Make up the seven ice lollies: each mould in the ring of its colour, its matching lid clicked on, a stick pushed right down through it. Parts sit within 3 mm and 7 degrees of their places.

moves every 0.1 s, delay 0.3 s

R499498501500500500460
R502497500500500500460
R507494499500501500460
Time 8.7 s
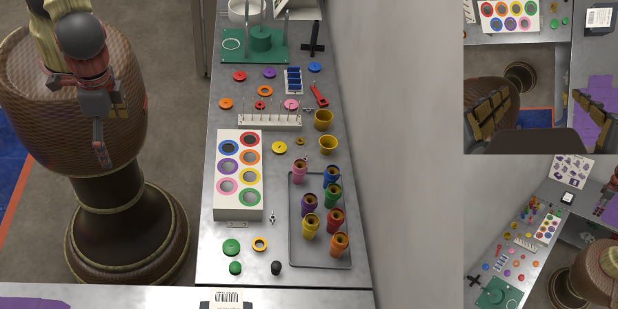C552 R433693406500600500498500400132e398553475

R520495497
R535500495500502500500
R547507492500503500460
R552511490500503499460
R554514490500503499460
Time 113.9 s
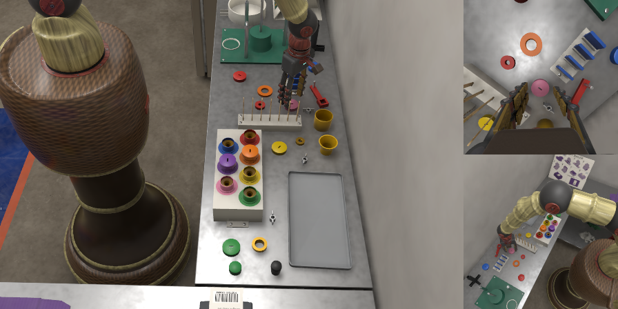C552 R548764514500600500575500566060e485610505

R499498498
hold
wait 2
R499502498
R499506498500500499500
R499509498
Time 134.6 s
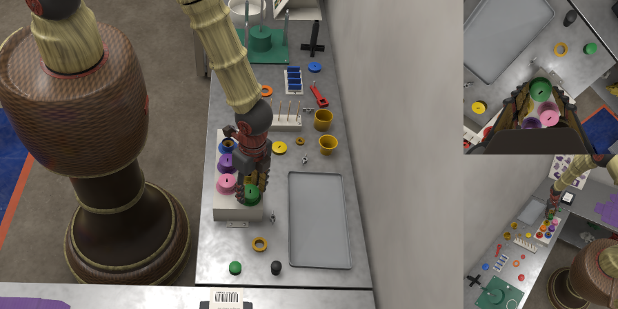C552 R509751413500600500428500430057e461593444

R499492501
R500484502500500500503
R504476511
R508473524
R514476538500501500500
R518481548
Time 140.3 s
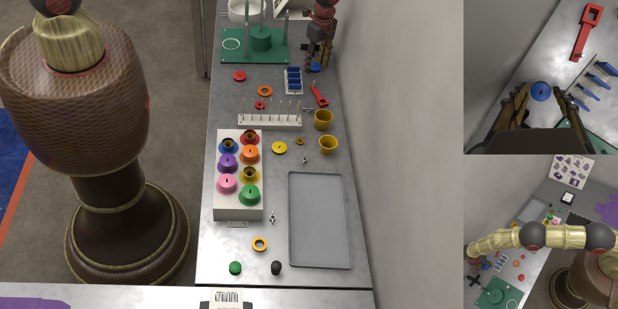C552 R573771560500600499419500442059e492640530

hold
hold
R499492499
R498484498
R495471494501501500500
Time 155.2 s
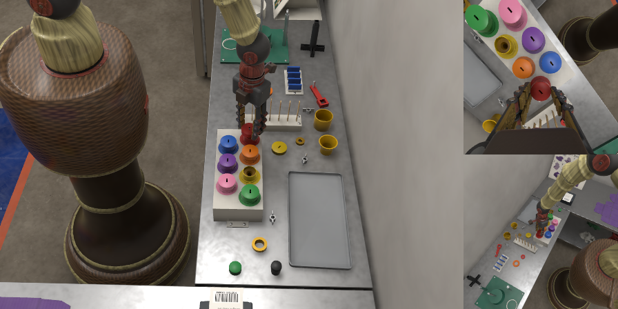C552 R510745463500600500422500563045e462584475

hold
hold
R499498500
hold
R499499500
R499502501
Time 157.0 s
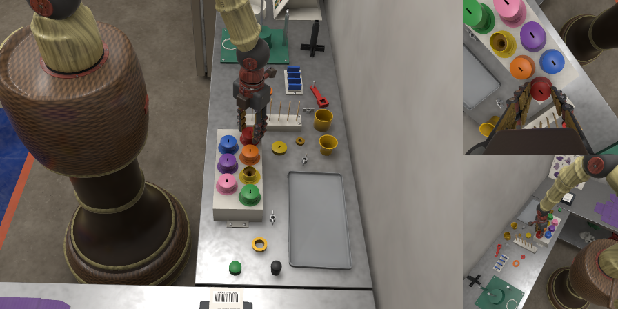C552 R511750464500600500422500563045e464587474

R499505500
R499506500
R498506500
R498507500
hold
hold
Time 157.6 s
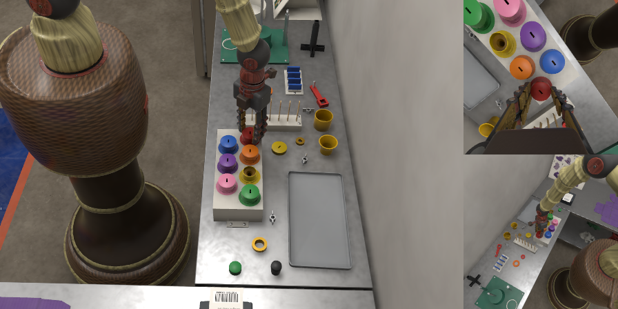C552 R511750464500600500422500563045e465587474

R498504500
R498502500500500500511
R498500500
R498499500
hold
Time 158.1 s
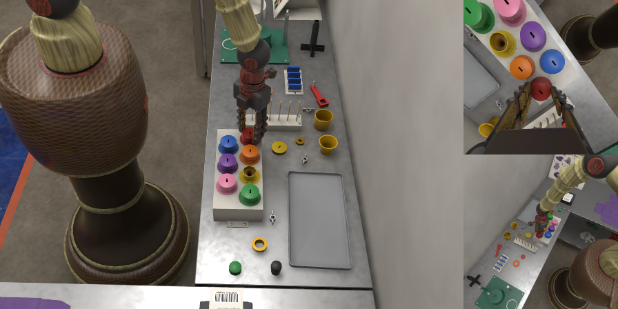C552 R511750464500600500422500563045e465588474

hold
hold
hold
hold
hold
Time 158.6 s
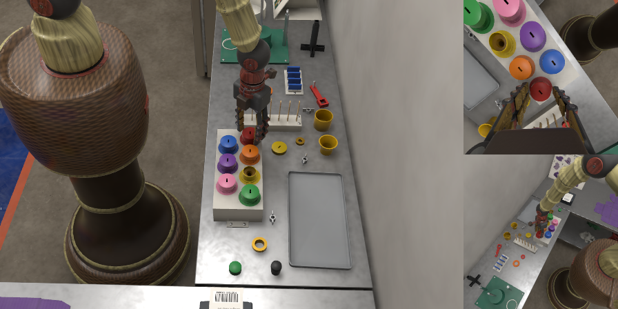C552 R511750464500600500422500563056e465587474

R499493500
R500487500500500500503
R504479501
R510476502
R524481504
R537493506
R543509507
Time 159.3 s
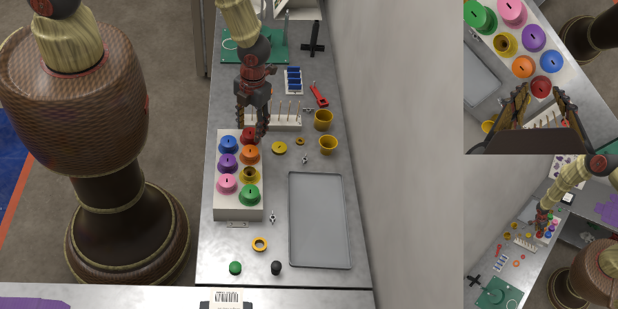C552 R511746464500600500422500563056e462584475

R541520507
R529531505
R516537502
R504537501
R500531500
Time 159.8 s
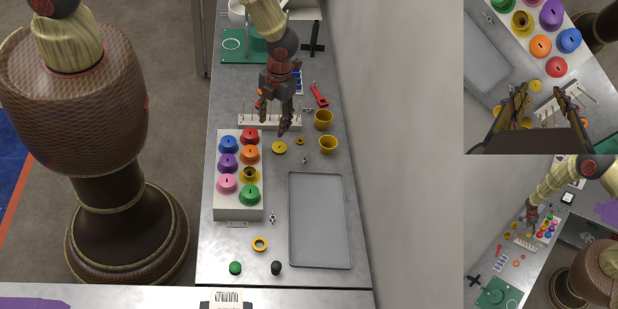C552 R529746467499600500422499563059e470590477

R498521500
R498513500
hold
R499501500
hold
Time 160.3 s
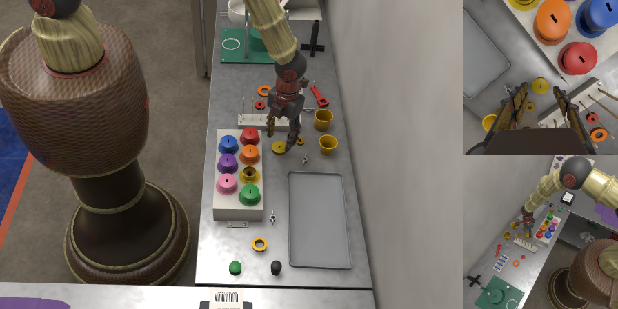C552 R534763467499600500422499563059e479604476

hold
hold
hold
R498498499
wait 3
R499502500
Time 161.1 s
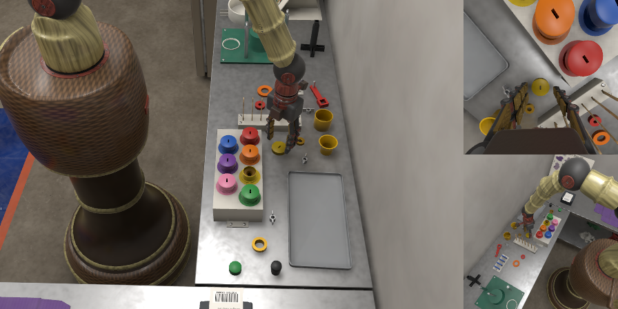C552 R534764467500600500422500563059e480605476

R499506499500501499500
R499509499
R499510499
R499508500
R499506500500500500478
R499503500
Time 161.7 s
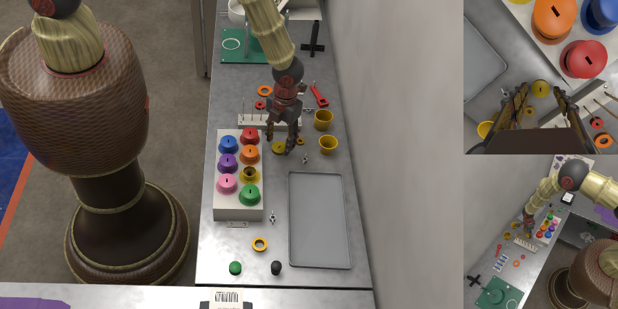C552 R534767467500600500423500564059e481607476

hold
R499499500
hold
hold
hold
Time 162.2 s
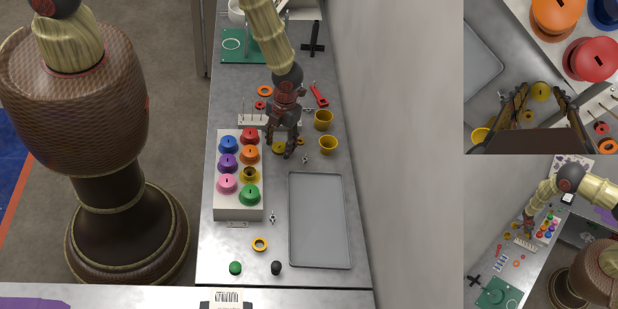C552 R534771467500600500423500564059e482610476

hold
hold
R499493499
R499486499
R498473498500499500500
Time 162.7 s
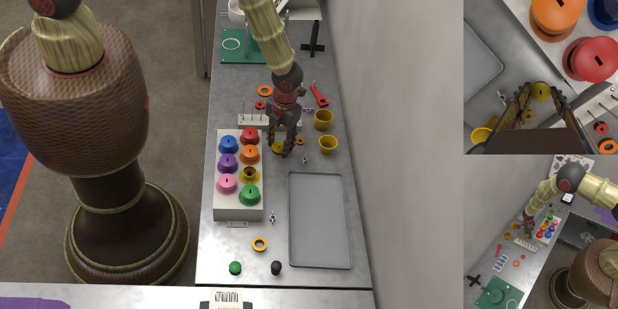C552 R534771467500600500423500564046e482610476

R496464497500498500500
R495455492500496500500
R491452487500494501500
R486455478500490501500
R481462471500486501500
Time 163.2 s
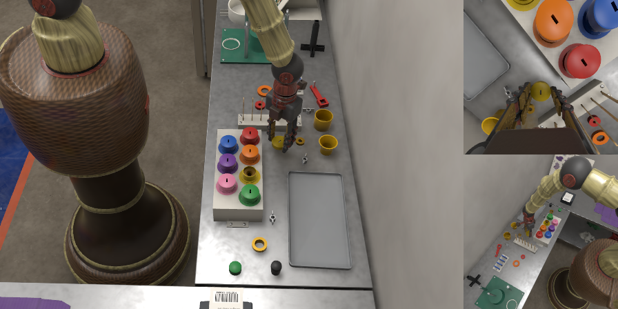C552 R533761466501600500422501563045e478602476

R478474466500483501500
R476485464500482501500
R475494463500482501500
R476498463500482500500
R477500465499482500500
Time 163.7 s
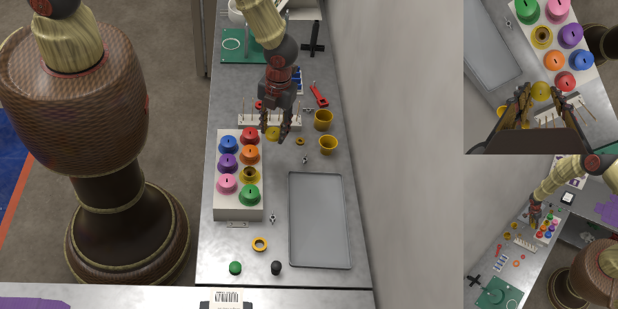C552 R526741455501600500411501546045e466586470

R477502467499483500500
R480506472499486500500
R484508478499489500500
R490509487499493501500
R496508495
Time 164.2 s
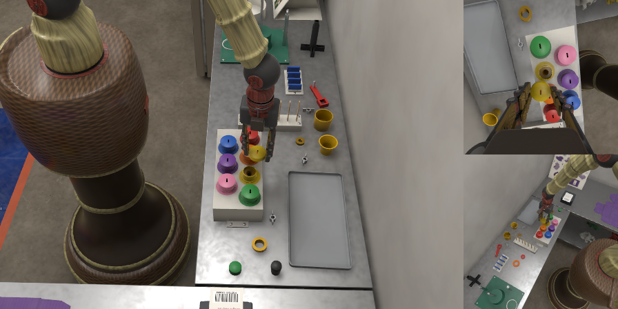C552 R513741436501600501401501515045e459584460

R499505500500499500500
hold
hold
hold
hold
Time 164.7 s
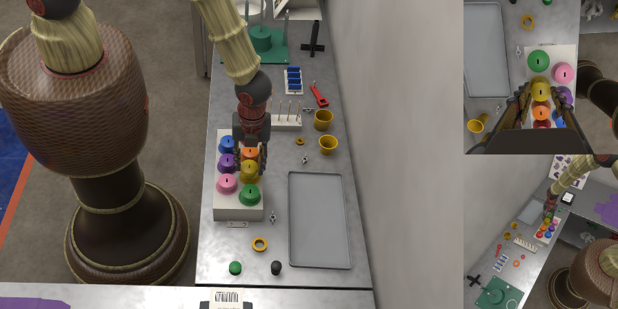C552 R509745429500600500400500504045e459587455

hold
R500498502
hold
hold
hold
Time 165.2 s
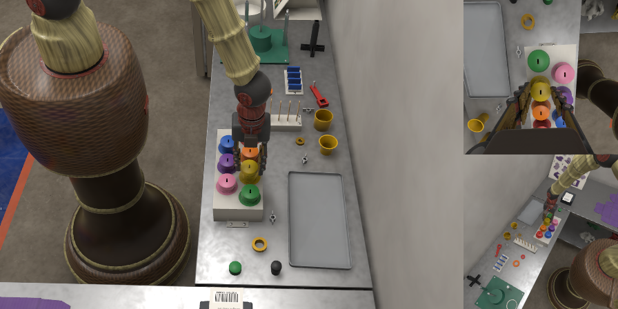C552 R509746429500600501400500504045e459587455

R499500501
R500503501499499500500
R500506501
R499507501
R499506501
R499504501
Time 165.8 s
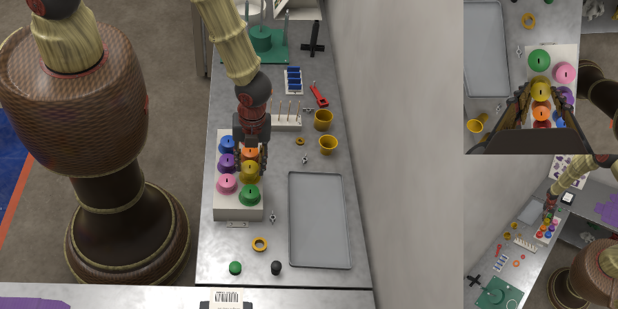C552 R509747430500600500400500503045e460588455

hold
R498500501
hold
R499500501
hold
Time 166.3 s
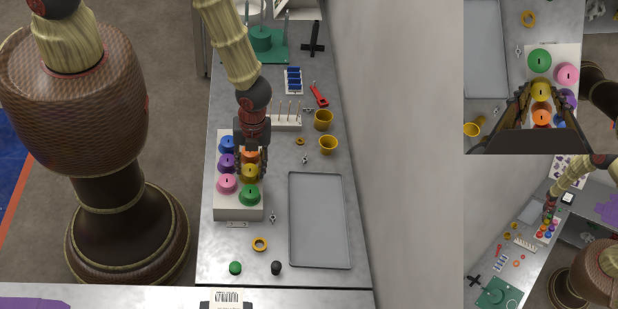C552 R509750430500600500400500503045e461590454

hold
R499501501
R499503501
R499505501
R499506501
R499506501
hold
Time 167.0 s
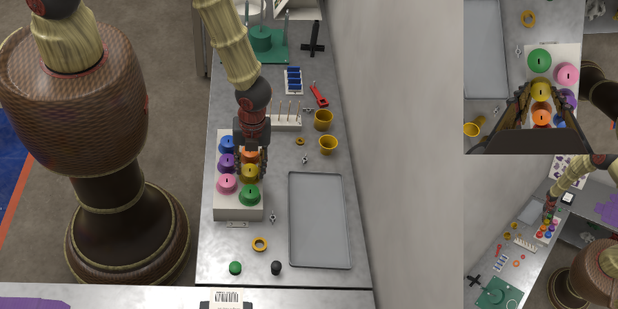C552 R509750430500600500400500503045e462590454

R499507501
hold
hold
R499504501
R499501501500499500511
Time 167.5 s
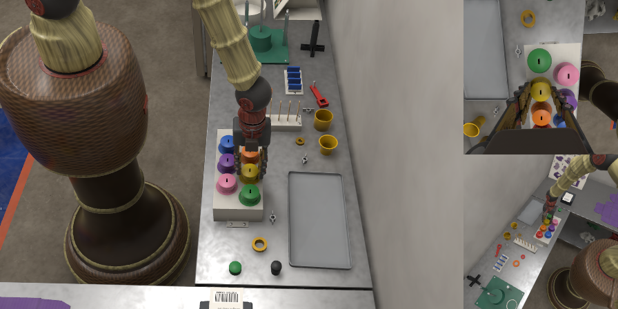C552 R509750430500600500400500503045e462591454

R499500501
R498499501
hold
hold
hold
R499497501
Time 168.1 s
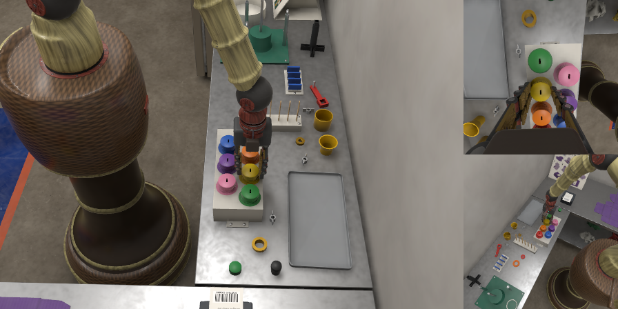C552 R510750430500600500400500502045e462591454

hold
hold
hold
R499493501
R499487502500500500460
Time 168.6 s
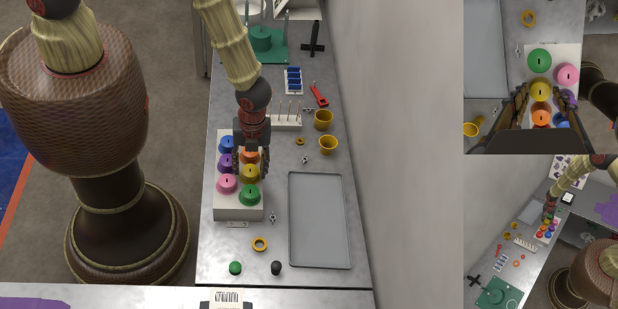C552 R509750430500600500400500502057e462590454

R499478509500501499460
R498474519500501500460
R497475533499500500500
R496480545499500500460
R497485551499500500500
R497488552
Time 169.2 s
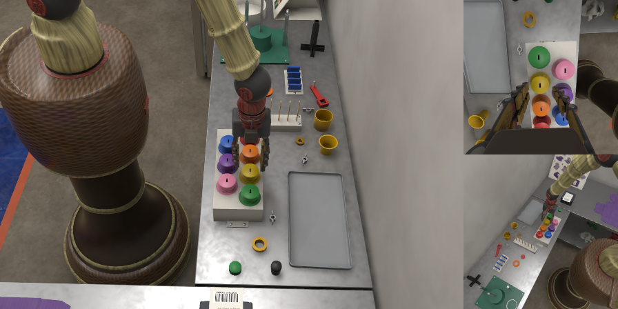C552 R509743433501600500400501503053e458585458

R496491552499501501500
R495492552
R495494553
R496495553500500500500
R496497551
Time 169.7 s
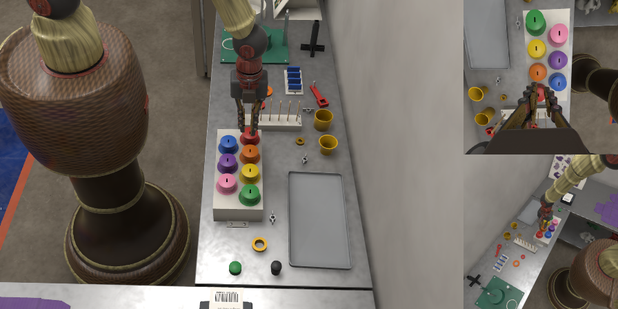C552 R508736458500600497400500503013e455577474

R497500549500501500500
R497506540500501500500e509505523
R498510530e512508517
R499511516e512510510
R498510505e509510504
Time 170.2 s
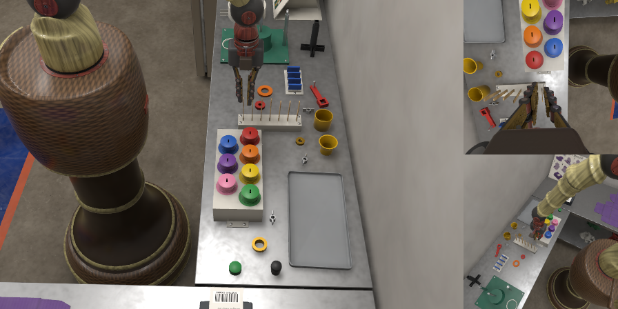C552 R507734485500600495400500504013e454575490

R498505500e506507501
Re504504500
hold
hold
R499499499
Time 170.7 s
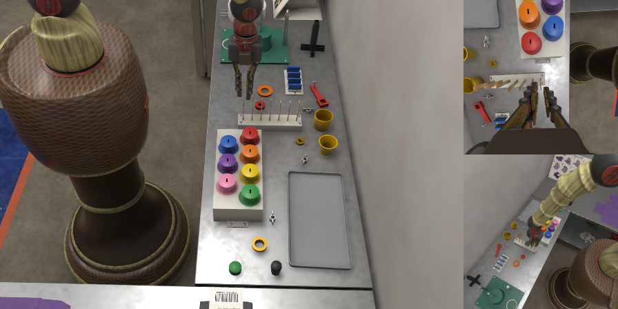C552 R507739494500600495400500505013e457578495

hold
R499499498
R499499497
hold
hold
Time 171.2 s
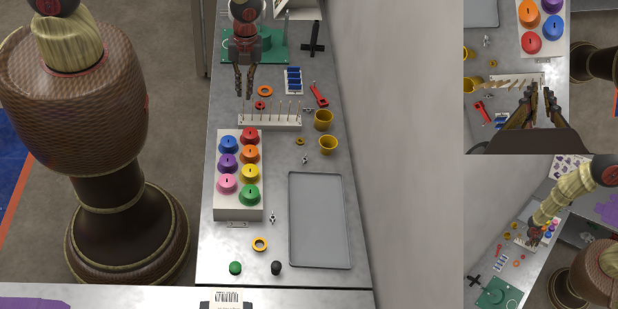C552 R507739494500600495400500505013e457578495

hold
R499503498
R499508497500499500500
R498514496
R499516497
R499517498
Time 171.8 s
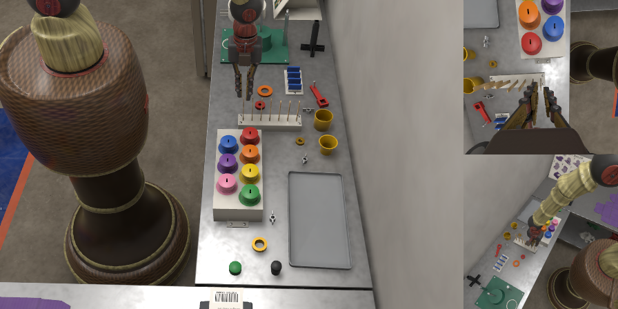C552 R507740494500600495400500505013e458578494

R499515498500500499488
R498510498
R499504499
hold
R499499499
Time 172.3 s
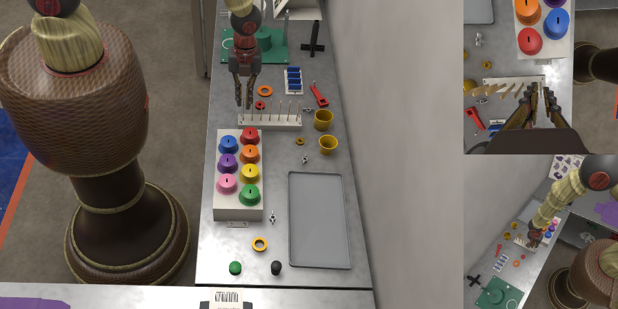C552 R507749493500600495400500504013e463585494

R499499499
hold
hold
hold
R499492500
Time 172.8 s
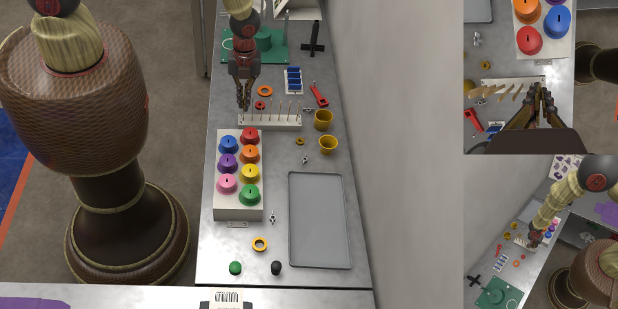C552 R507750492500600495400500504002e464586494

R499485500
R499475500
R499469498
R499460490
R500455479
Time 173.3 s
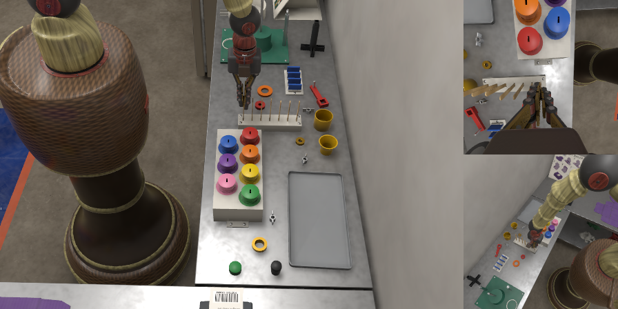C552 R507748493500600495400500504001e462584494

R501458466
R502465456
R502475449501501501500
R502481445
R502487443
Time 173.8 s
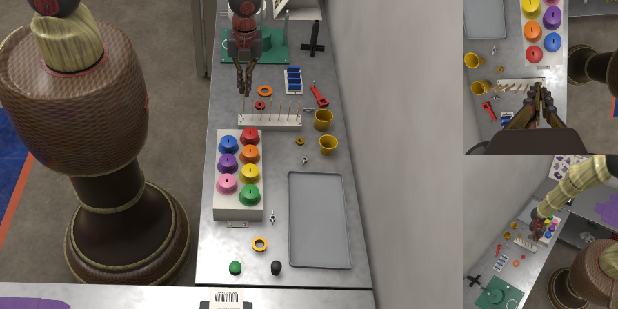C552 R507729485501600495400501504001e450571489

R502490443500500500500
R501494442500501500500
R502496442500501500500
R502498442
R502499442500500500500
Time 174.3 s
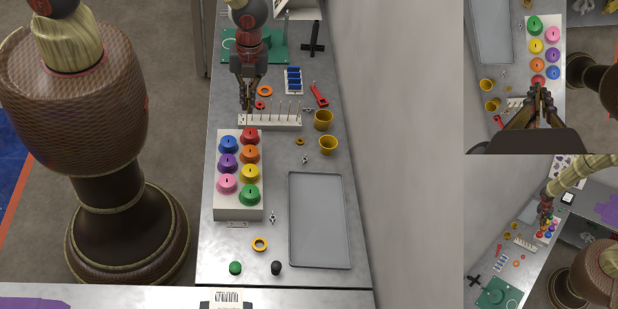C552 R508720458500600498400500505001e445568476

R501502443
R501504445500501500500
R501508453
R501510464
R500512480
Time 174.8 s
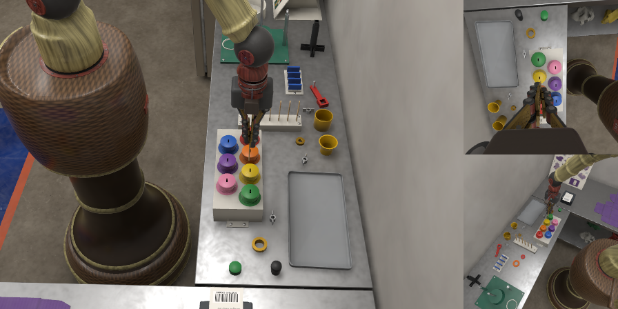C552 R509719428500600500400500506001e447571461

R500510493499500499500
R499506500
hold
hold
hold
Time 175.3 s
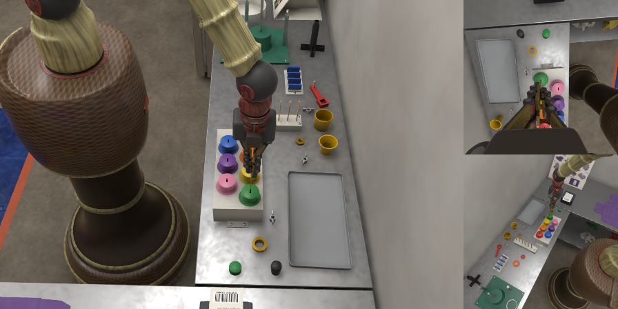C552 R509725411500600500400500507001e450577451

hold
hold
R499498502
R499497503
R499498503
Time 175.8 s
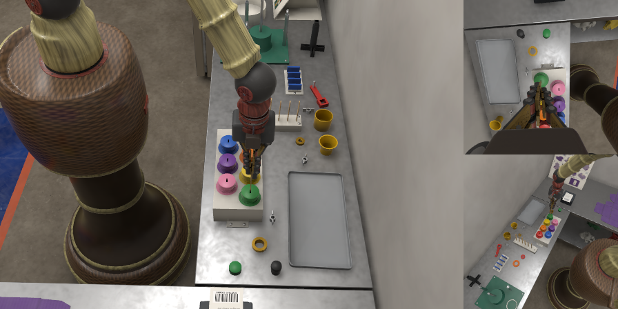C552 R509725411500600500400500507001e450578451

R499498502
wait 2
R499500501
R499502501
R499504501
R499504501500500500500
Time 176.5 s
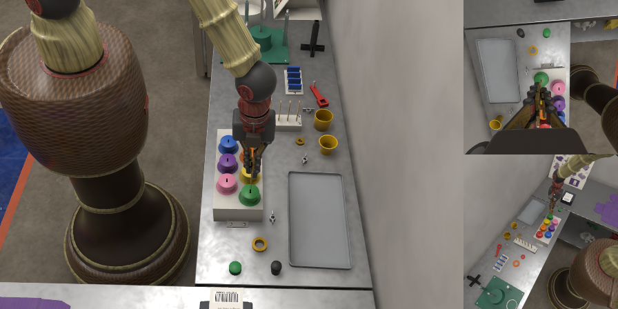C552 R509725412500600500400500507001e450578451

R499505501
R499505501
R499505501
R499504501
R499504501
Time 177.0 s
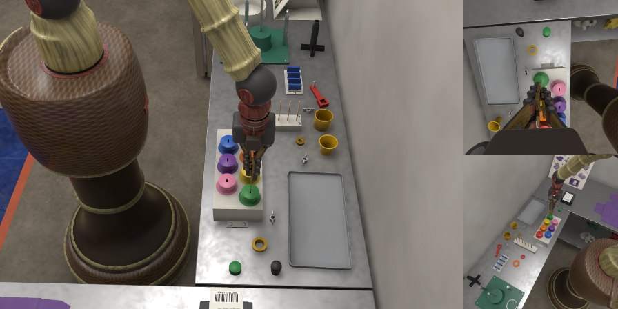C552 R509728412500600500400500507001e452579450

hold
hold
hold
R498507501
R498513501
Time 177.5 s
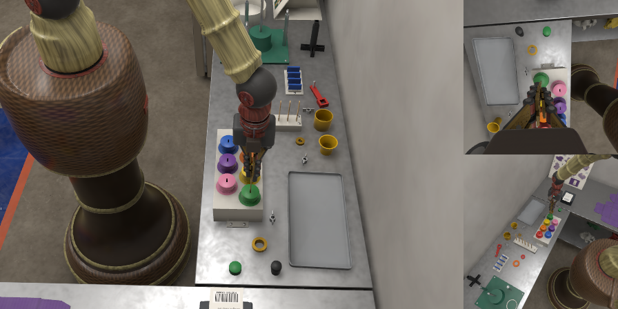C552 R509729412500600500400500507001e452580450

R498521502
R498526502
R498530502
R498530501
R499526502
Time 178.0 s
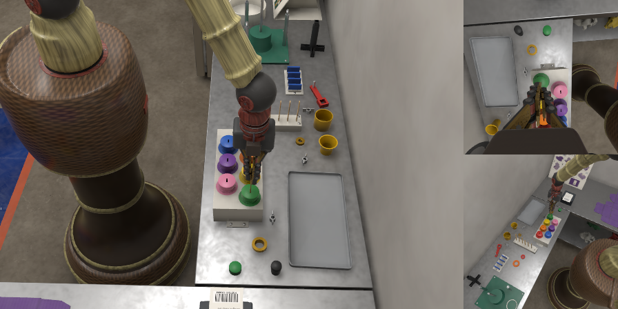C552 R509733412500600500400500507001e454583449

R499521502
R498515502
R498510501
R498507501
hold
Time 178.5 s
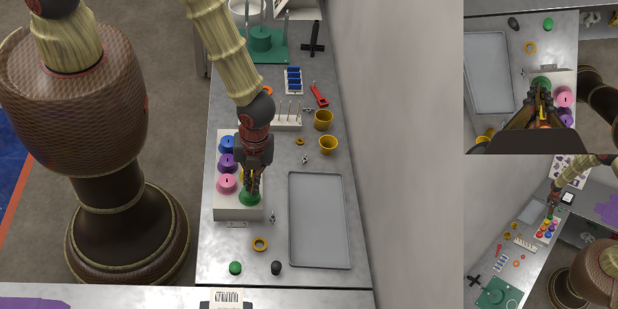C552 R509745412499600500400499507001e459591445

hold
R499504501
R498502501500500500510
R498500501500500499507
hold
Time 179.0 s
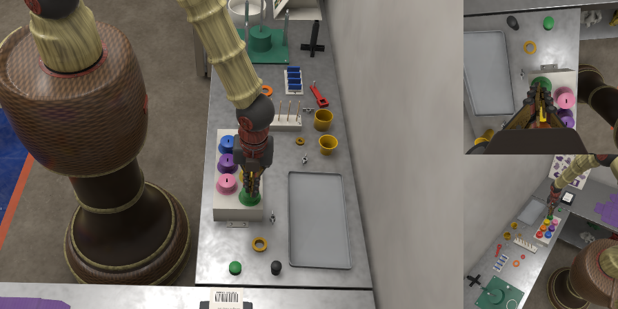C552 R509746412500600500400500507001e459591445

R498499502
R498498502499500500500
hold
hold
hold
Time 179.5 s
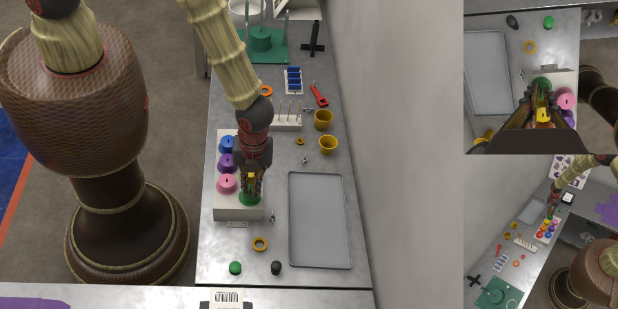C552 R509747412500600501400500507014e459591445

hold
R499492501
R500484501
R500472504
R499465511
R500467526
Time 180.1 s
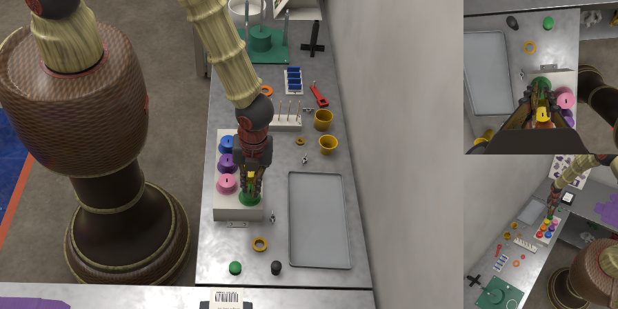C552 R509746412500600500400500507013e459590446

R501476543
R501486555499499500500
R502492558
R501496559499499500500
R501498559
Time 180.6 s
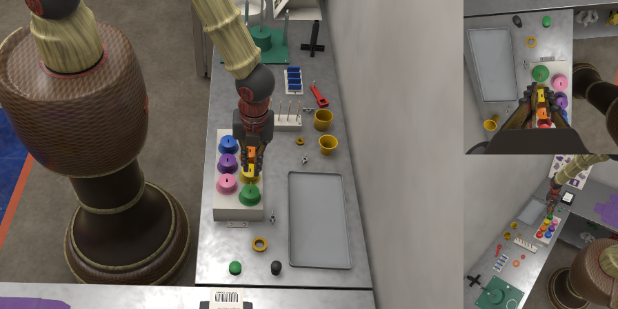C552 R509732422500600500400500507013e453580455

R501500559500499500500
R502501559
R501502559500500501500
R502503559500500500500
R501506559500499500500
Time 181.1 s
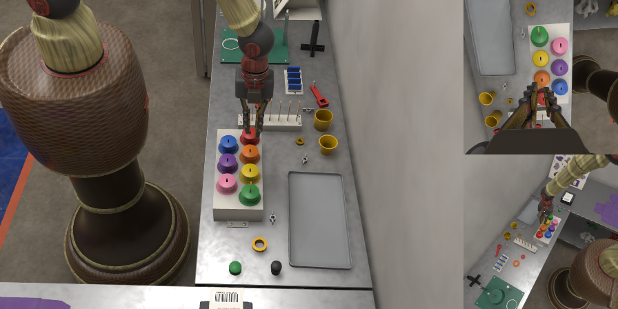C552 R512730452500600497400501505013e453575472

R501508556500499500500
R501511548
R501514537
R500515521501500500500
R499512508
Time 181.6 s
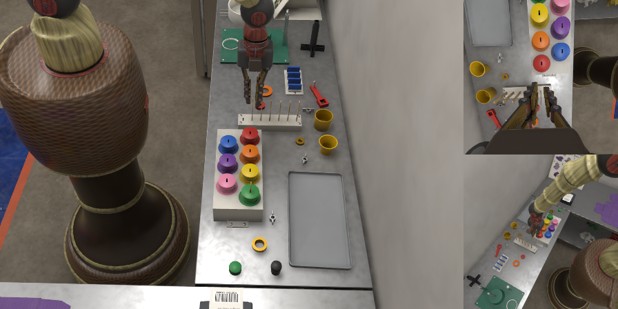C552 R513732480500600495400500504013e456576488

R499506501
hold
hold
R499499499
hold
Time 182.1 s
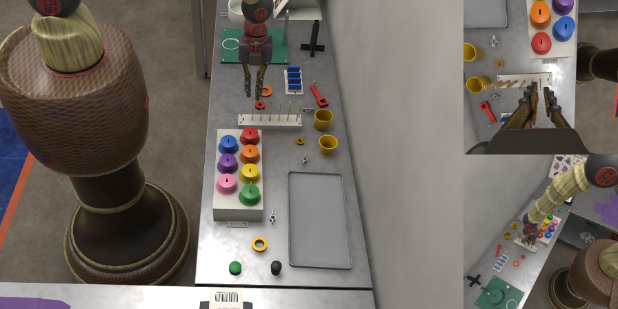C552 R514739493499600495400499504013e460580494

hold
R500499498
R499499497
hold
hold
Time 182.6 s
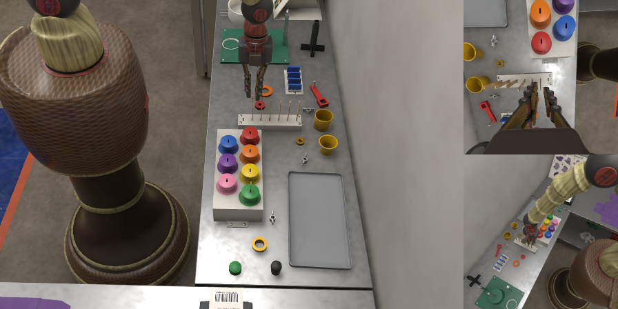C552 R514740493499600495400500504013e460580494

R499498499
hold
R499500499
R499504499
R499509499
R500514499499499499500
